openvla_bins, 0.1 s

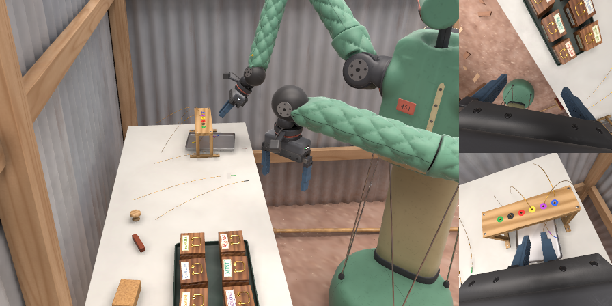R -29 -166 1944, -62 69 37, -2 -49 87, 22. L 144 64 1218, 0 87 49, -76 -31 56, 110. Camera 1740, 0 -87 -49

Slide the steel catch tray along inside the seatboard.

133 138 124 129 135 117 52 128 128 128 128 128 128 255
